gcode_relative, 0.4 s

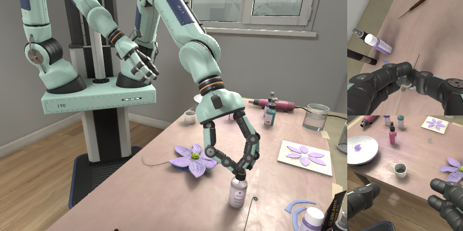R 357 199 963, 30 63 -72, 91 -42 0, 79, tips 0 -52 176, 15 50 178, -15 50 178. L 867 284 872, 61 14 -78, -28 -89 -37, 0, tips 0 14 175, 15 2 173, -15 -18 178. Camera 1217 9 1180, -87 28 -41, 31 95 1

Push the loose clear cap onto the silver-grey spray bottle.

T1 G91 G1 X0.0 Y0.0 Z0.0 A0.0 B0.0 C0.0 S80.0
T2 G91 G1 X0.1 Y-0.4 Z-6.7
T2 M100 (thumb) 0.0 1.2 1.4
T2 M100 (middle) 0.0 1.2 -0.4
